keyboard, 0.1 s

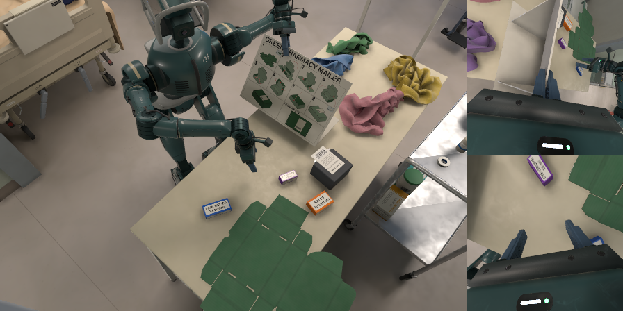R 80 1117 677, 28 96 0, -2 1 -100, 78. L 217 949 1082, 15 72 -68, -57 -50 -65, 3. Base. Camera 1248, 0 85 53, 100 0 0

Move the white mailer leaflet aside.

L> f14 x1
